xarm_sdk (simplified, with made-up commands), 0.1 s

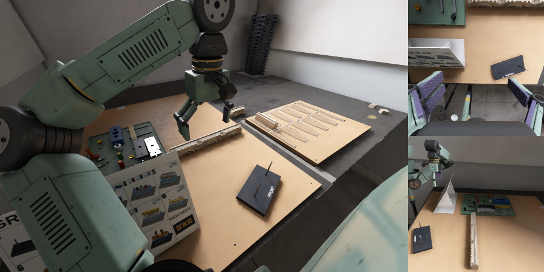R 495 -212 356, 0 0 -100, 0 -100 0, 120. Base. Camera 230 -44 576, 67 -41 -62, -52 -86 0
arm.set_servo_cartesian([495.1, -212.3, 355.6, 180.0, 0.1, 0.0])
arm.set_gripper_position(850)
base.move(0.0, 0.0, 0.0)

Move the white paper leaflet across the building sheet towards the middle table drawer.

arm.set_servo_cartesian([494.6, -212.6, 355.8, 180.0, 0.0, 0.0])
base.move(33.8, -0.9, -0.6)
